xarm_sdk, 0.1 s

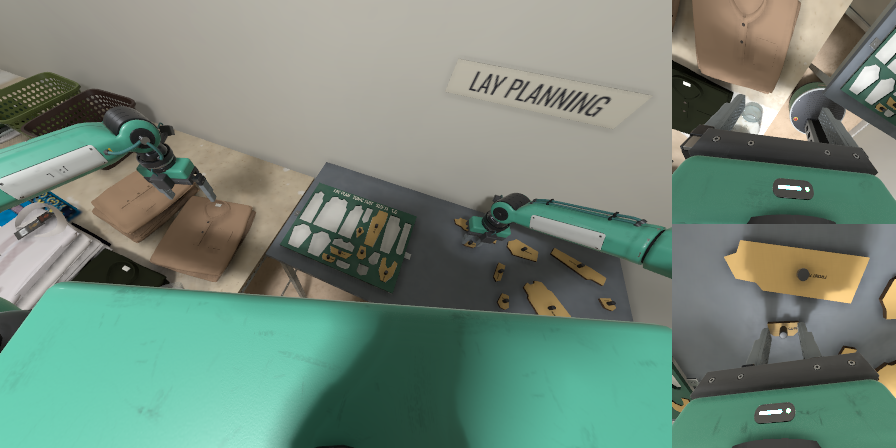R 517 -456 25, 0 0 -100, -15 -99 0, 40. L 486 437 250, 0 0 -100, 0 -100 0, 110. Base. Camera 123 5 745, 52 4 -86, 7 -100 0
right.set_servo_cartesian([516.6, -455.6, 24.6, 179.9, -0.1, -8.8])
right.set_gripper_position(306)
left.set_servo_cartesian([485.7, 437.5, 249.7, 180.0, 0.1, 0.0])
left.set_gripper_position(850)
base.move(0.0, 0.0, 0.0)

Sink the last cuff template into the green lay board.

right.set_servo_cartesian([516.7, -455.5, 22.2, 180.0, -0.2, -8.8])
left.set_servo_cartesian([485.4, 437.4, 249.8, 180.0, 0.1, 0.0])
base.move(0.0, 0.2, 0.0)
